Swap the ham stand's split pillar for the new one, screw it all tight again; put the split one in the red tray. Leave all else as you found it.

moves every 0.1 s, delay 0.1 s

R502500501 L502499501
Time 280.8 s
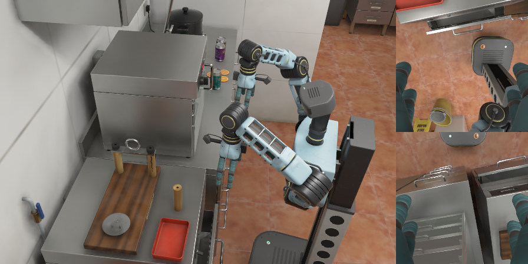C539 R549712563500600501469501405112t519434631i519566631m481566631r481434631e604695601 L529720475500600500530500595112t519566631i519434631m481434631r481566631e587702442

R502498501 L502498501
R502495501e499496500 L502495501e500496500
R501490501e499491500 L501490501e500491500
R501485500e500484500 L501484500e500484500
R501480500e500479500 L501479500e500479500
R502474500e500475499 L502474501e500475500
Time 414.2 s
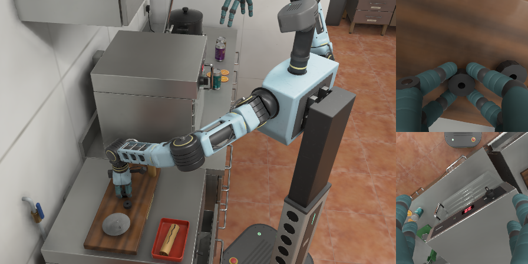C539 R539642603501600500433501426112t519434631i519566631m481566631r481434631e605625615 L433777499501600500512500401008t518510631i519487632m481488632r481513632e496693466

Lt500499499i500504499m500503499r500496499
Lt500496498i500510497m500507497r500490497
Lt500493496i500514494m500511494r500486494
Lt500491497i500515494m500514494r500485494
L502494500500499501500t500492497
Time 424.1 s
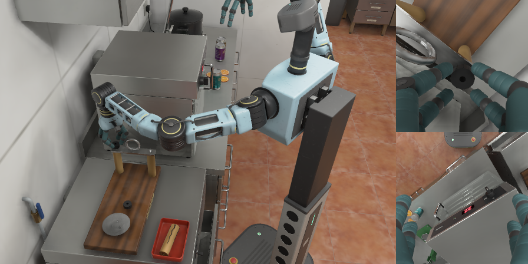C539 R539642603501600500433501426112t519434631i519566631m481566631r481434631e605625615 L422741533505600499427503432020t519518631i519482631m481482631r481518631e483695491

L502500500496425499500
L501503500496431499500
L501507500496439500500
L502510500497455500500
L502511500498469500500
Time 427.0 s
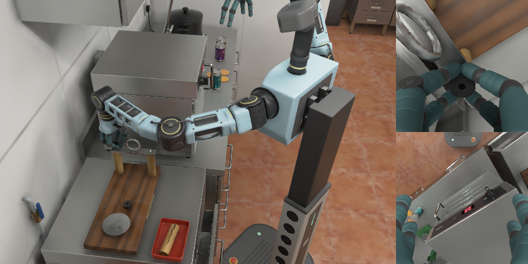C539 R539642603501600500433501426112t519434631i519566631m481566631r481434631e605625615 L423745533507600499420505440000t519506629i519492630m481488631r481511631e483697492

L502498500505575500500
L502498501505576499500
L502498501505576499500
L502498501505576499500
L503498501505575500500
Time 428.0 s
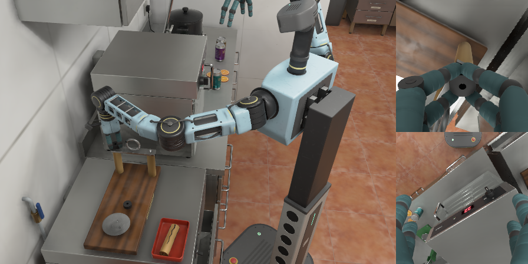C539 R539642603501600500433501426112t519434631i519566631m481566631r481434631e605625615 L422745533506600499488502599000t519506629i519493630m481489631r481511631e483695492

L504498500506576499500
L504498500505576499500
L504498500505575499500
L504498500505575499500
L504498500505575499500
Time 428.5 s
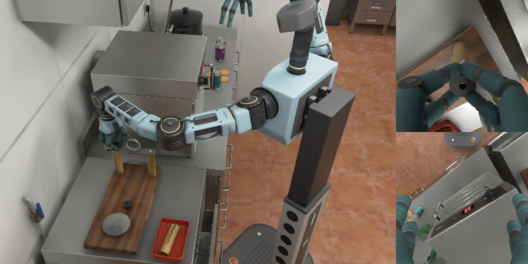C539 R539642603501600500433501426112t519434631i519566631m481566631r481434631e606625615 L422745533506600499580496560000t519506629i519493630m481489630r481511631e483695491

L504498500505575499500
L504498499504572499500
L504498499503552499500
L504498499502530499500
hold
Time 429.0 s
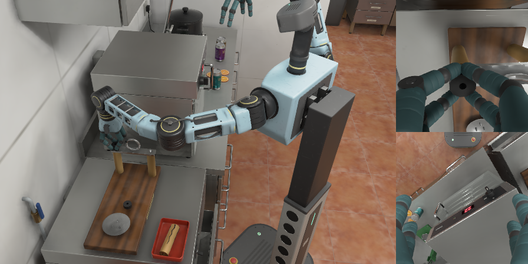C539 R539642603501600500433501426112t519434631i519566631m481566631r481434631e606625615 L422745533506600499598494479000t519506629i519492630m481489630r481511631e483695491

hold
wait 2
L503497499t499498499i500508496m500509496r500489495
L503496499t499504501i500501499m500503498r500496498
L503493499499497500500t499510502i500493501m500496500r500504500
L503489499499492500500t499512502i500490501m500494501r500507500
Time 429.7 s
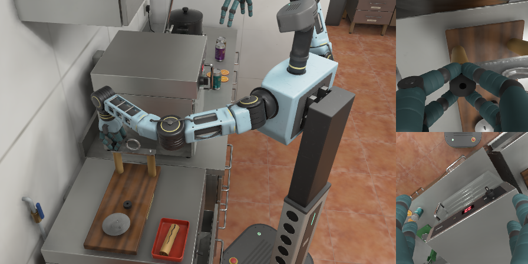C539 R539642603501600500433501426112t519434631i519566631m481566631r481434631e606625615 L422745533507600499597493476002t519508629i519491630m481487630r481512631e483695491

L503487499498481500500t499512502i500489501m500494501r500507500
L503488499498467500500i500493501m500495501
L502492500497451501500t500502500i500497500m500498500
L501496500496437501500t500499500
L501498500495429501500i500501500r500500501
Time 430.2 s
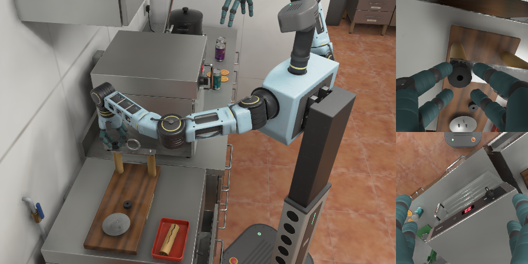C539 R539642603501600500433501426112t519434631i519566631m481566631r481434631e605625615 L423741533507600499597494524022t518519631i519481631m481482631r481519631e483694492

L502499500495425501500r500499500
L503499500495424501500
L503499500495424501500e499497501
L502499500495423501500
L502499500495423501500
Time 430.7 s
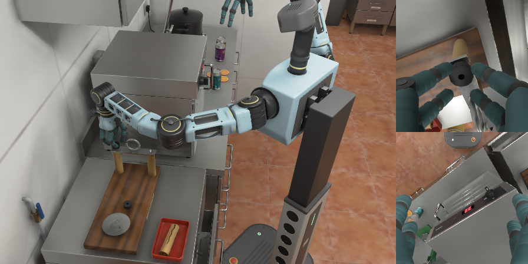C539 R539642603501600500433501426112t519434631i519566631m481566631r481434631e605625615 L423741533507600499528499596020t518518631i519482631m481482631r481518631e483694491

L501499500495423501500
L502499500495424501500
L502499500495424501500
L502499500495424501500
L502498500495423500500
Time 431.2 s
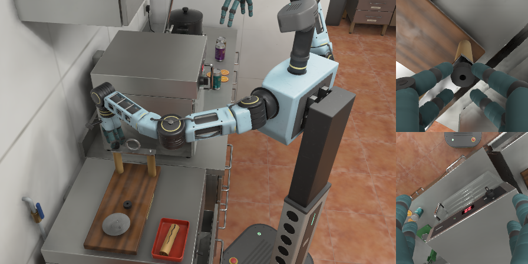C539 R539642603501600500433501426112t519434631i519566631m481566631r481434631e605625615 L422741533506600499430505571020t518518631i519482631m481482631r481518631e483694491

L502499500495423500500
L502499500495423500500
L502499500495423501500
L502499500495423501500
L502499500494424501500
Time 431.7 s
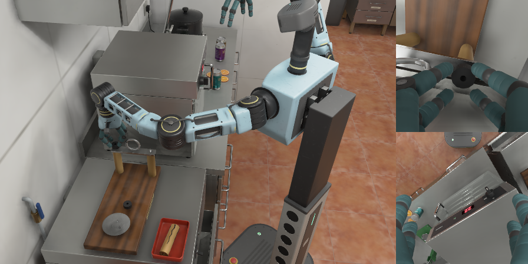C539 R539642603501600500433501426112t519434631i519566631m481566631r481434631e605625615 L422741533506600499404506472020t518518631i519482631m481482631r481518631e483695492

L502499500495424500500
L502499500495424500500
L502499500495423501500
L502500500495424501500
L502503500495430501500
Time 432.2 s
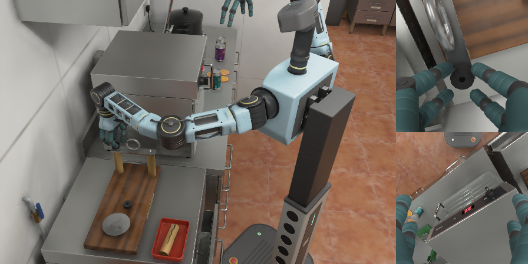C539 R539642603501600500433501426112t519434631i519566631m481566631r481434631e605625615 L422741533507600499488500401020t518518631i519482631m481482631r481518631e483696492

L502506500496439501500
L502509500497455500500
L502510500498470500500
L502507500499483500500
hold
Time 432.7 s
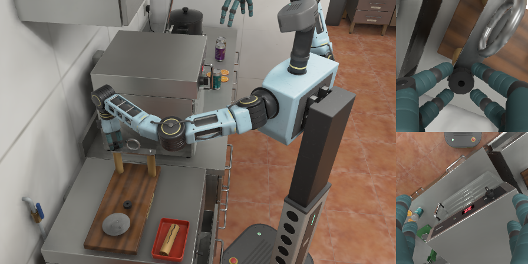C539 R539642603501600500433501426112t519434631i519566631m481566631r481434631e605625615 L422745533507600499539496408020t518518631i519482631m481482631r481518631e483697492

hold
hold
hold
L502499500500501500500t500495500i500505500m500505500r500495500
L502500500500502500500
L502500500501504500500t500495500i500505500
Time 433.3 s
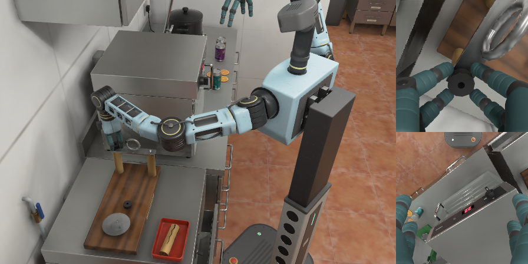C539 R539642603501600500433501426112t519434631i519566631m481566631r481434631e605625615 L423745533507600499539496408012t518514631i519486631m481485631r481514631e483697492

L502499500501508500500t500494500i500505500m500505500r500495500
L502499500501518500500t500495500i500505500m500500501r500495500
L502499500502530500500t500494500i500505500m500499500
L502499500503546500500t500498499i500504499m500504499r500497499
L502499500504560500500t500496497i500509496m500510496r500492496
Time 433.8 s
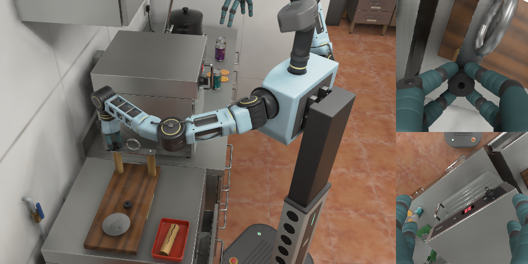C539 R539642603501600500433501426112t519434631i519566631m481566631r481434631e605625615 L423745533507600499512498401005t518509632i519488632m481486631r481512632e483697492

L502499500505570500500t500493496i500514493m500515494r500487494
L502499500505574500500
L502498500505575500500r500487494
L502498501505575499500i500507497r500486494
L502498501505576499500r500487494
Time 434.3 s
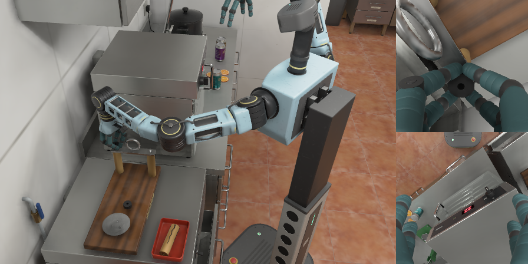C539 R539642602501600500433501426112t519434631i519566631m481566631r481434631e605625615 L422745533506600499423505436000t519507630i519493630m481488631r481511631e483697492

L503498501505576499500
L503498501505576500500
L503498501505576500500
L503498501505576499500
L504498500505576499500
